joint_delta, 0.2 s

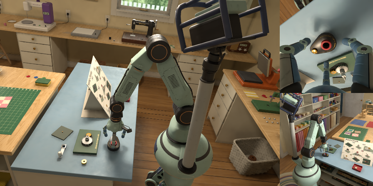R joints -17 21 133 -5 21 -25, 328 103 64, 0 0 -100, 70 72 0, 94, tips 0 -55 147, 47 27 147, -47 27 146. Torso joints 309. Base. Camera 76 924 958, 15 -82 -55, -96 -25 12

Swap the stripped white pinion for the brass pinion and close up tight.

R501526499494476505490t500505500i496497500m505497500 B500500500
